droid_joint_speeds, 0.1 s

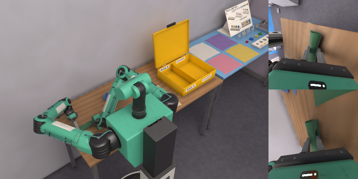R joints 95 -5 -130 108 34 -82 45, 535 64 25, 79 1 -62, -62 -1 -79, 21. L joints 88 29 -115 77 121 -91 -49, 550 198 26, -61 -2 -80, 80 0 -61, 25. Torso joints 616. Base. Camera -689 591 1519, 59 -44 -67, -61 -79 -1

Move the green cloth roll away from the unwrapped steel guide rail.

[0.01, 0.07, 0.01, -0.18, 0.00, 0.19, -0.15, 0.90, -0.06, -0.17, 0.05, -0.41, 0.00, -0.17, -0.19, 1.00, -0.002, 0.000, 0.000, 0.00]
